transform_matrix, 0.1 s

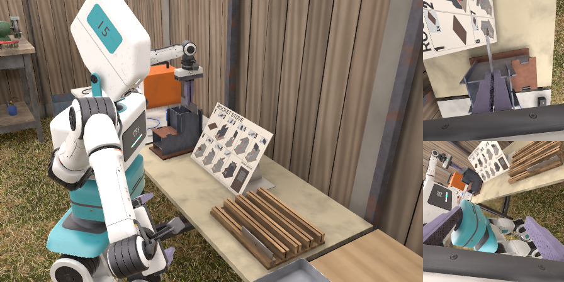R 329 -359 347, -9 90 -42, 45 -34 -83, 128. L 158 679 261, 0 0 -100, -72 -69 0, 4. Base. Camera 584 -1113 951, -15 89 -44, 98 18 2
right matrix: 0.887 0.454 -0.091 0.329 0.264 -0.335 0.904 -0.359 0.380 -0.826 -0.417 0.347; gripper: 0.128
left matrix: 0.690 -0.724 0.004 0.158 -0.724 -0.690 0.002 0.679 0.002 -0.004 -1.000 0.261; gripper: 0.004
base: 0.000 0.000 0.000

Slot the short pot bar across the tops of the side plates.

left matrix: 0.699 -0.715 0.004 0.135 -0.715 -0.699 0.002 0.716 0.001 -0.004 -1.000 0.261; gripper: 0.000
